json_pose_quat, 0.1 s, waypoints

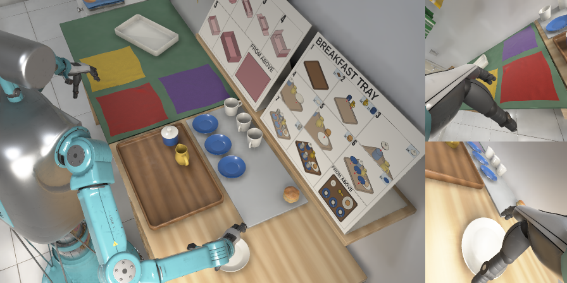R 228 -572 32, 5 0 -100, 100 7 5, 96, tips 16 -32 110, 21 126 111, 4 126 112. L 413 219 201, 0 0 -100, -100 0 0, 96, tips 15 12 123, 21 -106 124, 4 -106 125. Base. Camera -337 -915 1392, 52 37 -77, 57 -82 -1
{"right": {"position": [0.228, -0.572, 0.032], "rotation": [0.016, 0.681, 0.731, 0.017], "gripper": 0.096, "thumb": [0.016, -0.032, 0.110], "index": [0.021, 0.126, 0.111], "middle": [0.004, 0.126, 0.112]}, "left": {"position": [0.413, 0.219, 0.201], "rotation": [0.000, 0.707, -0.707, 0.000], "gripper": 0.096, "thumb": [0.015, 0.012, 0.123], "index": [0.021, -0.106, 0.124], "middle": [0.004, -0.106, 0.125]}, "base": [0.000, 0.000, 0.000]}

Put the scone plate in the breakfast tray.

{"right": {"position": [0.226, -0.576, 0.014], "rotation": [0.017, 0.681, 0.732, 0.017], "thumb": [0.016, -0.033, 0.111], "index": [0.021, 0.125, 0.111]}}
